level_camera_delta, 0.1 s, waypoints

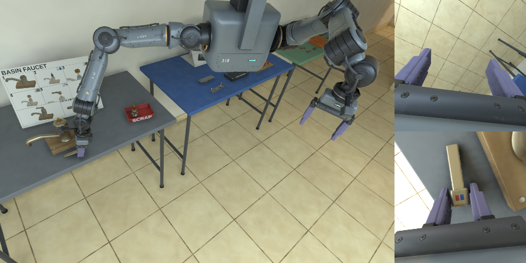R -474 973 758, -25 96 -9, -35 0 94, 34. L 448 499 548, -8 100 -2, -85 -6 52, 94. Base. Camera 993, 8 71 70, 99 -11 0

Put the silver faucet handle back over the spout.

R500500500500500500467
